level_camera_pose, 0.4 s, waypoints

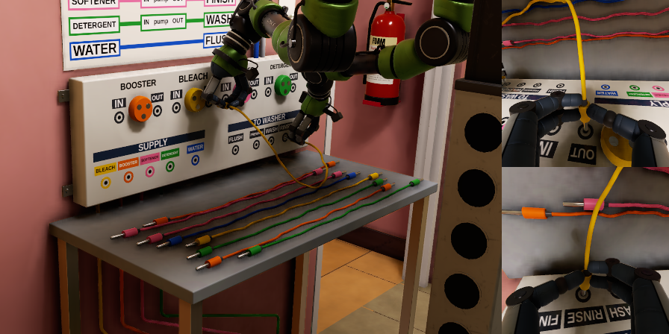R 148 460 1777, -31 95 8, -52 -10 -85, 4, tips 0 -10 127, 12 11 130, -12 12 132. L -47 326 1550, -7 97 25, -76 11 -64, 5, tips 0 10 126, 12 -12 130, -12 -12 131. Base. Camera 530, 1 29 96, 100 -4 0
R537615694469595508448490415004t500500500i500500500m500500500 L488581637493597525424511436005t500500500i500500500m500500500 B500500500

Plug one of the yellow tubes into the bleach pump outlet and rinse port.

R532615698469595508448490415000t500517487i500484490m500482488 L485581640493597525424511436000t500481486i500518489m500519487
